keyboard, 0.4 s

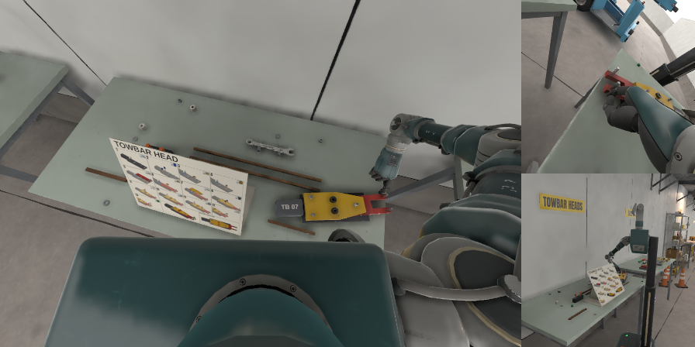R 462 704 255, 0 100 -2, -23 -2 -97, 0, tips 33 78 95, 29 108 122, 5 40 64, -10 37 59, -22 38 54. Base. Head 1 69. Camera 731, 0 93 36, 100 0 0

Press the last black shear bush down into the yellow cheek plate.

> s2 index 1 3 -1
